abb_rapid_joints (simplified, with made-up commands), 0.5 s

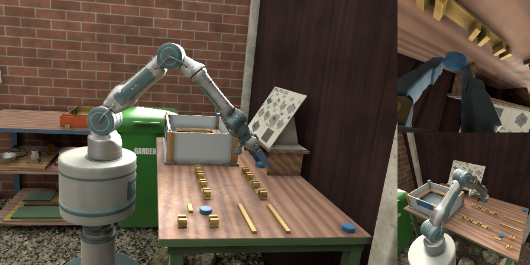R joints 5 39 98 67 22 -89, 738 31 859, 55 31 -78, -45 89 3, 42. Torso joints 81. Base. Camera 481 -1430 1312, -2 97 -23, 100 4 7
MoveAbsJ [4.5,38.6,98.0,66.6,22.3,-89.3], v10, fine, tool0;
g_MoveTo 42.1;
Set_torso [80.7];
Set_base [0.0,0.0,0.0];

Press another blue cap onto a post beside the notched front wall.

MoveAbsJ [-2.0,26.7,106.0,55.5,27.2,-74.0], v300, fine, tool0;
g_MoveTo 32.2;
Set_base [0.0,0.1,0.0];
